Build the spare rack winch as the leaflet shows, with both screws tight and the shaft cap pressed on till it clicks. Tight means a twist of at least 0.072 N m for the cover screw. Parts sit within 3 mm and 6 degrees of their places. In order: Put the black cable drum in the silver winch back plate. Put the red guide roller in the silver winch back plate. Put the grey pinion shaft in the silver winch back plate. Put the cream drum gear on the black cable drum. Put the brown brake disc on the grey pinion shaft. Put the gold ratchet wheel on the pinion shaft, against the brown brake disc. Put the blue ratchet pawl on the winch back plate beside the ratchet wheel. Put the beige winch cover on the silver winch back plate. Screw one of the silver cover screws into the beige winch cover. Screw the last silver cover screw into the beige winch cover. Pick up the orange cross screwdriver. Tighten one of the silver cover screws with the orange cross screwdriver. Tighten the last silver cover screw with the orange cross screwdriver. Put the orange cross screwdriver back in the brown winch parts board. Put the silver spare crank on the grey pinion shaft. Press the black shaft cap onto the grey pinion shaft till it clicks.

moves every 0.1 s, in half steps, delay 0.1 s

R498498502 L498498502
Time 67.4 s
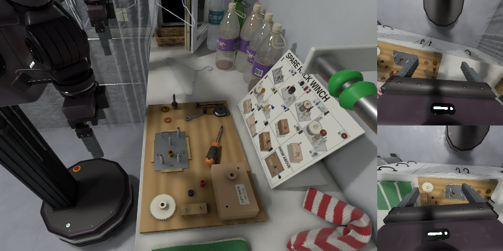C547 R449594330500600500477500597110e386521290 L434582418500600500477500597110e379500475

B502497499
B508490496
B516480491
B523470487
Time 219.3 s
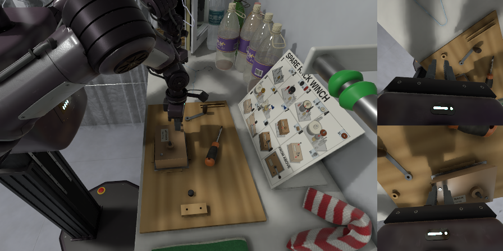C547 R491642382500600500503500400015e474530319 L486623432500600500582500442019e428531474

R498498498500384498500e496496509
R498500500500384500500e504504501
R498500498500386500500e499502504
R498500498500386500500e497500503
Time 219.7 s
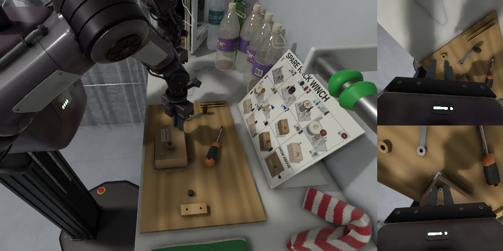C547 R491642382500600500580500439015e472527322 L486623432500600500582500442019e429531474

R497498497500384500500e502504500
R496498499500384500500e504506499
R498498500502386500500e504506499
R498498498502392500500e507508497
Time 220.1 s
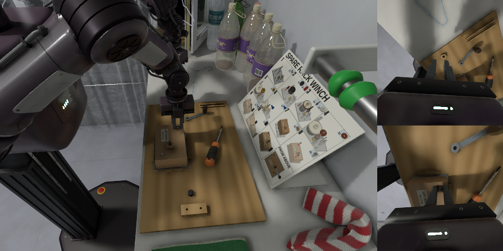C547 R491642382500600500597500524015e471527322 L486623432500600500582500442019e428531474

R498498498500404500485e504504501
R498500498500434498500
R498498498500466498500e502506500
R497498497500496500500e512518492
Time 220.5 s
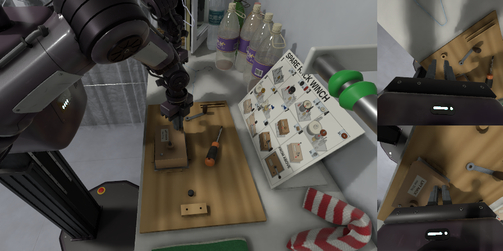C547 R491642382500600500566500575009e472527322 L486623432500600500582500442019e429531474

R497498497500520500500e514520491
R498498498500554500500
R498498498500584500500
R498498498500602500500
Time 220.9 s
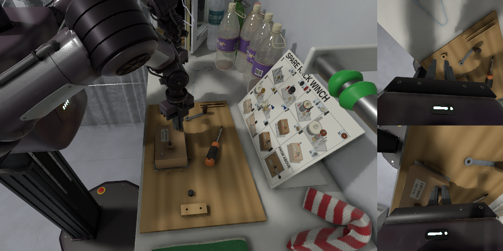C547 R491642382500600500584500554008e474531319 L486623432500600500582500442019e428531474

R498498498502612500500
R498498498502616500500
R498498498500616500500
R497498497500616500500e512528492
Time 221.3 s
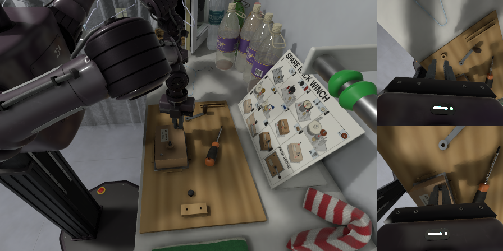C547 R491642382500600500596500472008e479538315 L486623432500600500582500442019e428531474

R497498497500614500500e507518495
R497498497500614500500
R497498497500616500500
R497498497500616500500e507522495
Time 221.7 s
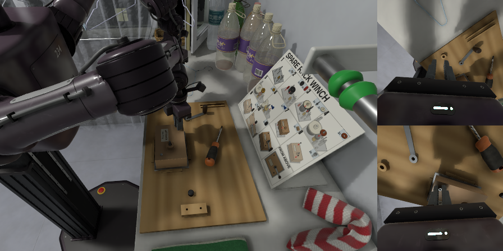C547 R491642382500600500539500408008e481544313 L486623432500600500582500442019e428531474

R497498497502616500500e502506500
R497498497500616500500e502506502
R497498497500616500500e499498504
R497498497500616500500e500500502
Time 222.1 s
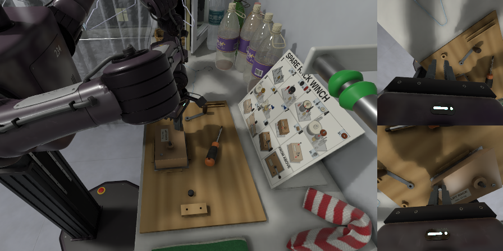C547 R491642382500600500452500412008e482547312 L486623432500600500582500442019e428531474

R497498497500616500500e500500502
R497498497502614502500e500500502
R497498497502614500500e500500502
R497498497500616500500e499500504
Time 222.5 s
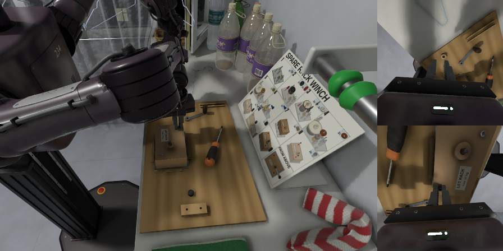C547 R491642382500600500402500482008e482547312 L486623432500600500582500442019e428531474

R497498497500616502500e501506504
R497498497500608502500e499500504
R498498498500594500514
R498498498500566500507e502508498
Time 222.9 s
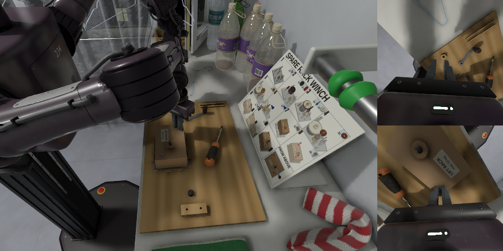C547 R491642382500600500421500562008e482547312 L486623432500600500582500442019e428531474

R498498498500536500500
R498498498500514500500
hold
hold
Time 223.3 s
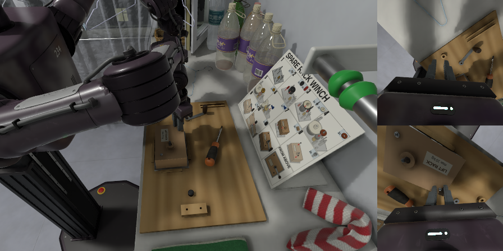C547 R491642382500600500439500579015e482548312 L486623432500600500581500442019e428531474

hold
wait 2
R497498497500490500500
R497498497500476500500
R498498498500446498500
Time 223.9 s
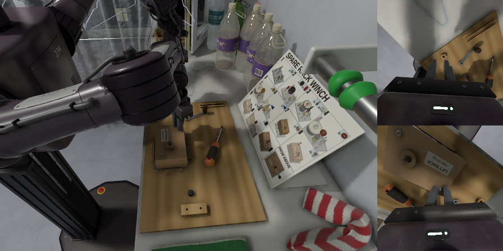C547 R491642382500600500434500575015e482548312 L486623432500600500582500442019e428531474

R498498498500416498500
R498498500500398500500e489470512
R498498498500388500500
R498498498500384500500
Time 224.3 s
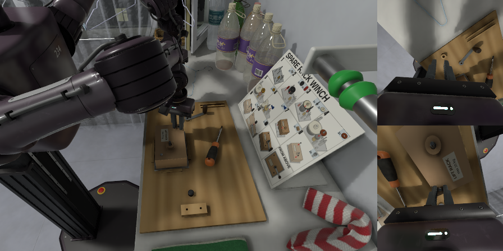C547 R491642382500600500402500519015e481543313 L486623432500600500582500442019e428531474

R498498498500384500500e484468517
R498498500500386500500
R498498498500386500500
R498498498502384500500e479468520
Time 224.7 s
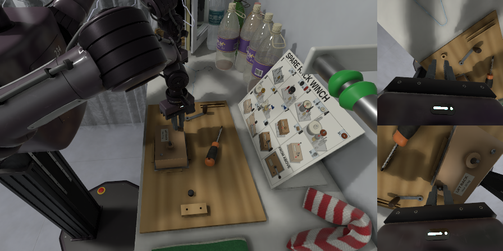C547 R491642382500600500424500435015e478536316 L486623432500600500582500442019e428531474

R498498500502384500500
R498498500500384498500
R498498498500386498500
R498498498500386500500e494492509
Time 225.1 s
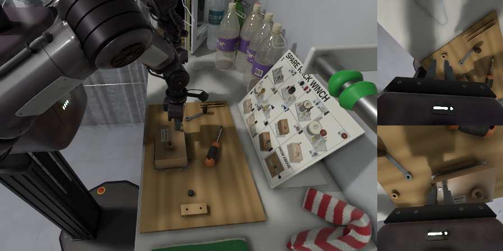C547 R491642382500600500503500400015e473529321 L486623432500600500582500442019e428531474

R498498498500384500500e499500504
R498500498502384500500e499502504
R498500498500384500500e502504500
R497498497500384500500e504506501
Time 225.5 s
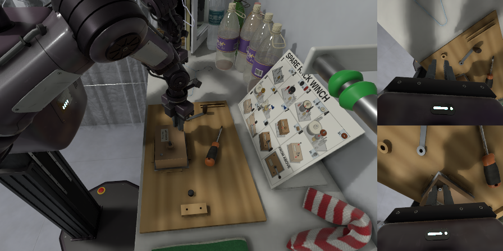C547 R491642382500600500580500439015e471527322 L486623432500600500582500442019e429531474

R496498499500384500500e502502502
R498498500500384500500e499500504
R498498498500386500500e502504500
R498500498500392500500e505508497
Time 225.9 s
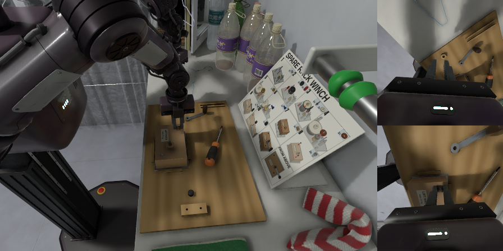C547 R491642382500600500597500524015e471527322 L486623432500600500582500442019e429531474

R498500498502406500485e507510495
R498498498500436500500e505506497
R497498497500466500500
R496498499500494500500
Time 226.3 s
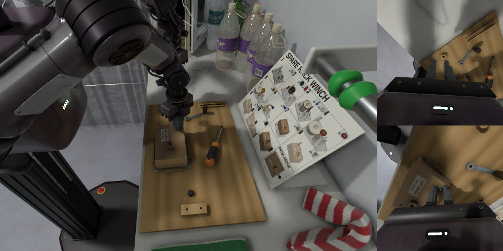C547 R491642382500600500566500575015e472528321 L486623432500600500582500442019e428531474

R498498498500520500500
R498498498500554500500
R498498498500584500500
R498498498500602500500
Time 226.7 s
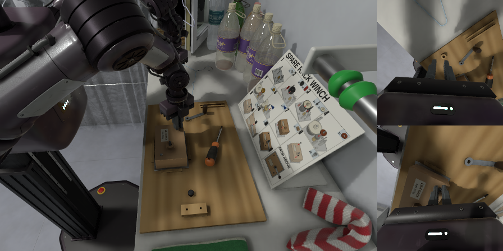C547 R491642382500600500584500555008e473530320 L486623432500600500582500442019e428531474

R498498498500612500500
R498498498500616498500
R498498498500616498500
R498498498502614500500
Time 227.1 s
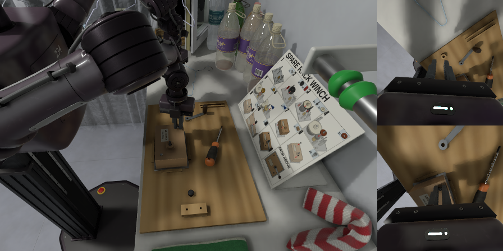C547 R491642382500600500596500472008e478537316 L486623432500600500582500442019e428531474

R498498498502616500500e512528490
R498498498500616500500
R497498497500616500500
R497498497500616500500e509528496
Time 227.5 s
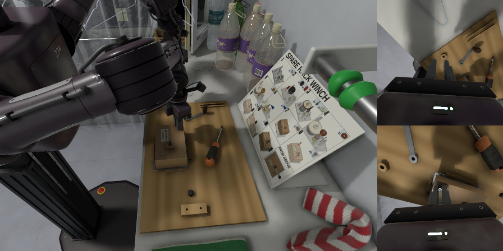C547 R491642382500600500538500408008e481544313 L486623432500600500582500442019e428531474

R497498497500614500500e503514503
R497498497500616500500e499498504
R497498497500616500500e500502502
R497498497500614500500e500500502
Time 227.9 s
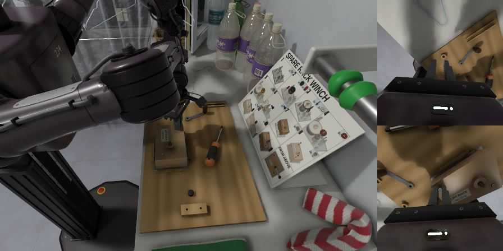C547 R491642382500600500452500412008e482547312 L486623432500600500582500442019e428531474

R497498497502616500500e500500502
R497498497502616500500e500500502
R497498497500616502500e499500504
R497498497500616502500e501504504
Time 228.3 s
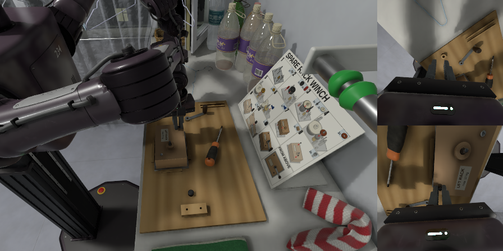C547 R491642382500600500402500482008e482547312 L486623432500600500582500442019e428531474

R497498497500614500500e499500504
R497498497500608500500e501506504
R497498497500596500514
R497498497500566500507
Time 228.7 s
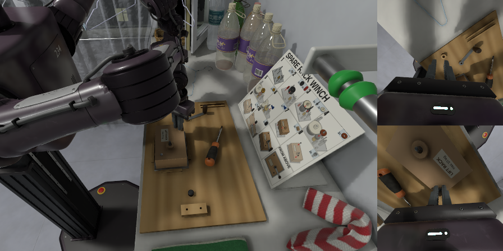C547 R491642382500600500422500562008e482547312 L486623432500600500582500442019e428531474

R497498497500532500500e498494502
R497498497500504500500e492476507
R498496500500480500500e494482507
R498498498500446500500
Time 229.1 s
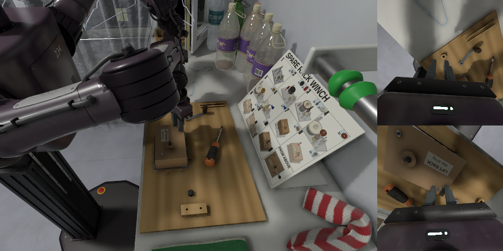C547 R491642381500600500435500576020e482547312 L486623432500600500581500442019e428531474

R500500498500416500500e492476508
R498500498500398500500
R498498498500388500500
R498498498500384500500
